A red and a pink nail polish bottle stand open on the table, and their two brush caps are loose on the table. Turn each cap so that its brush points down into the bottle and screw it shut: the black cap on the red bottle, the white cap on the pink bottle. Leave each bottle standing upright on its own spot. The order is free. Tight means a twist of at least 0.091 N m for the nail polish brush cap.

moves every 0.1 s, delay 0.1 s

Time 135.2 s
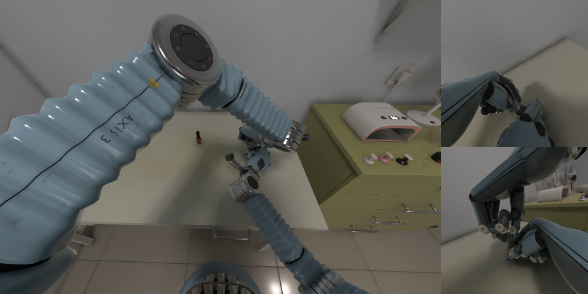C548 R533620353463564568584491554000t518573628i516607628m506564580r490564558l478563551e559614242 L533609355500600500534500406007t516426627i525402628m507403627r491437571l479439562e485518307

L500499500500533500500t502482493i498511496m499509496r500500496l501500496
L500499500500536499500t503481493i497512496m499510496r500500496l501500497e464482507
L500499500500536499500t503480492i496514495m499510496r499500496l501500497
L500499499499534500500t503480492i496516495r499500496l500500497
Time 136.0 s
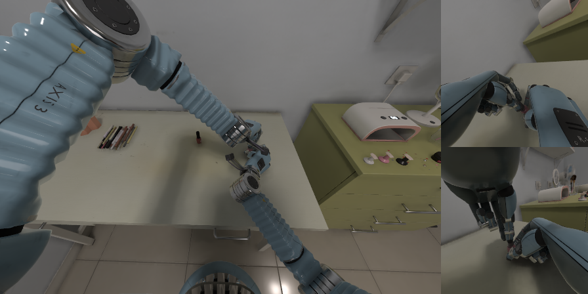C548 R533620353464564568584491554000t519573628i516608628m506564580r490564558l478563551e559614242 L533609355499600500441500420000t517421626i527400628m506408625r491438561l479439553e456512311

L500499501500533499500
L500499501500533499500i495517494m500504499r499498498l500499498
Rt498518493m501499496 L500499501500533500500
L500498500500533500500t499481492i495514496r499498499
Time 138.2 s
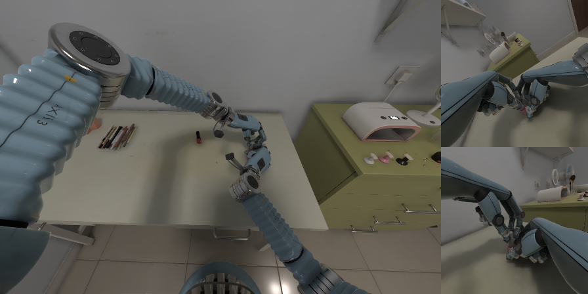C548 R533620353464564568584491553000t519573628i516608628m506564579r490564558l478563551e559614242 L533609355500600500401500484000t519418626i526397628m505410625r490435557l478438551e448523313

Rt500499500i500501500m500500499l500500501 Lt500501500i500499500m500499500
Rt500497500i500503500m500500499l500500501 Lt500502500i500497500m500497500
Rt500496501i500504500r501500500l499500500 Lt501499498i500496499m500495500
Rt499488500i501512500m501502500r501498504l501498503 Lt499509502i499488499m500483501r501501505l500501504
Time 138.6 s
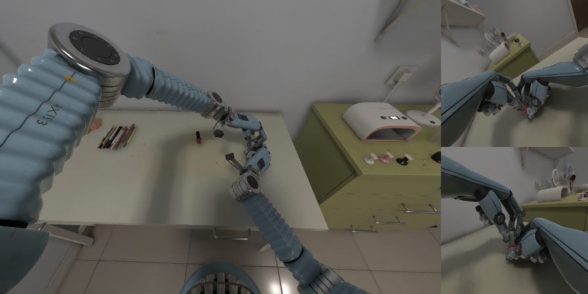C548 R533621353464564568584491553001t520570628i516611628m506563580r490564558l477563552e559614242 L533609355500600500401500485004t520421626i527393629m505407625r490435557l478438551e448522313

Rt498487499i501512499r501497506l500499504 Lt498514501i500489498m501479502
Rt497494498i500507499m501502500r500499508l502498507 Lt497513501i499491498m501477502r501501509l501501508
Rm501502500l501501504 Li498498498m502482501r500500506l500500505
Ri500498500m500502501r499500504l501500502 Li498502499m502487500r500500503l500499504
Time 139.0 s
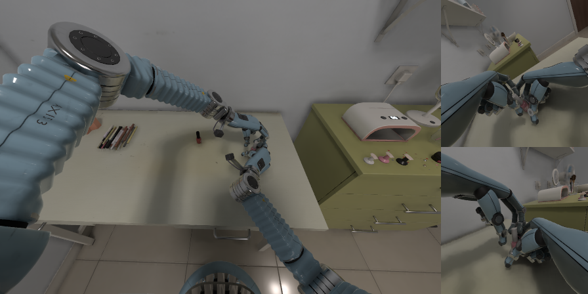C548 R533621353464564568584491554019t518559627i516622627m507567580r491562566l479561558e559614242 L533609355500600500401500485035t517433629i526380627m506383627r492437566l478439558e448522313

Ri500497501m500502501r499500503l501500502 Lt500499498i499505500m501498500r499500503l501500502
Ri500497500r500500503l501500502 Lt500499499i500506501m500507501l501500502
Ri500498500r500500503l501500502 Li500505501m499509501r499500503
Rr500501502l501500502 Lt499501500r499500503l501500502
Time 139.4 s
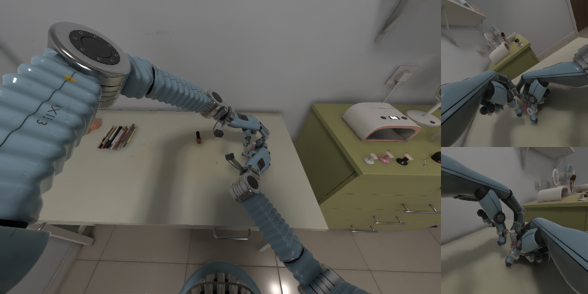C548 R533620353464564568584491554017t517560627i516619627m507568581r491562570l479561560e559614242 L533609355500600500401500485032t517434627i525386627m507385627r491437569l479439561e448522313

R500499499r500501502 L500499499m500503500
R503497494 L500492500r500500502
R506494487500499500500l501499501 L500483500
R511489479 L500473499
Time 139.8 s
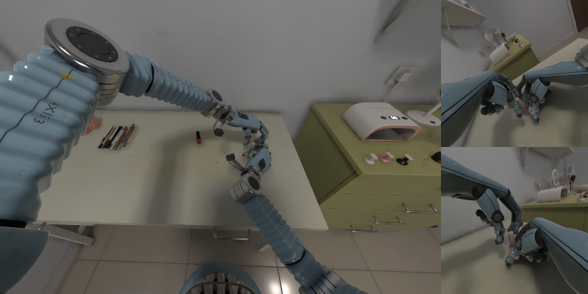C548 R534619351463564567584491554017t517560627i516619627m507568581r491563571l479561562e561614239 L533606355500600500401500485031t516434627i525387627m507387627r490437571l479439562e448520313

R515485473 L500466500
R515485473e514499479 L500466500
R512487478e513498484 L500471500
R507492487 L500482500
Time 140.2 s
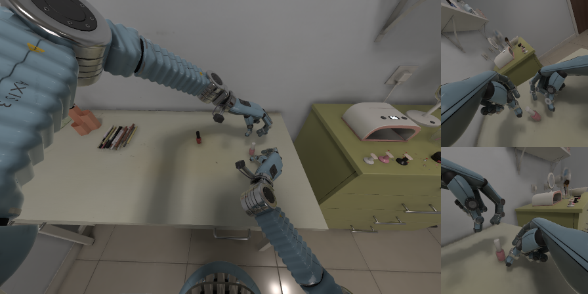C548 R540613340463564567583491554017t517560627i516619627m507568581r491563572l480560562e566614230 L533592355500600500401500485031t516434627i525387627m507387627r491437572l479439562e447509310

R502497495
hold
R500500500 L500500500
hold
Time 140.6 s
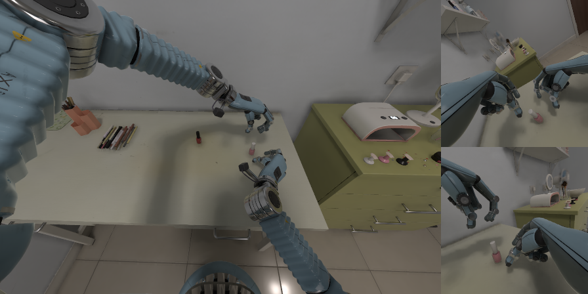C548 R541612339463564567584491554017t517560627i516619627m507568581r491563572l480560562e567614229 L533590355500600500401500485031t516434627i525387627m507387627r491437572l479439562e447508310

hold
hold
R500500500 L499500499
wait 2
L500500500
hold
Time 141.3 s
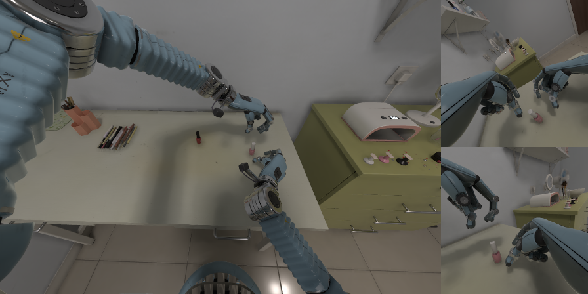C548 R541612339463564567584491554017t517560627i516619627m507568581r491563572l480560562e567614229 L533590355500600500401500485031t516434627i525387627m507387627r491437572l479439562e447508310

hold
hold
hold
hold
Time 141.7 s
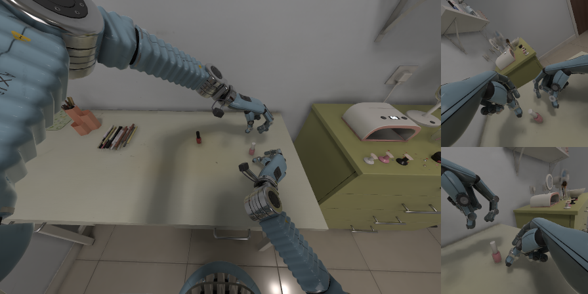C548 R541612339463564567584491554017t517560627i516619627m507568581r491563572l480560562e567614229 L533590355500600500401500485031t516434627i525387627m507387627r491437572l479439562e447508310

hold
hold
hold
hold
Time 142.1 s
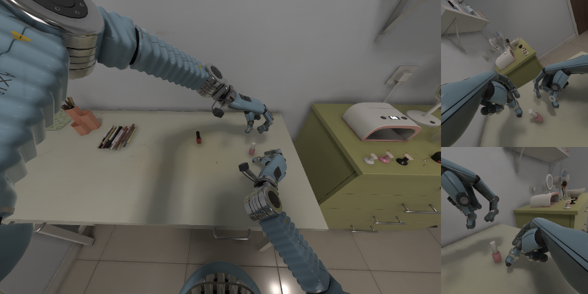C548 R541612339463564567584491554017t517560627i516619627m507568581r491563572l480560562e567614229 L533590355500600500401500485031t516434627i525387627m507387627r491437572l479439562e447508310

done
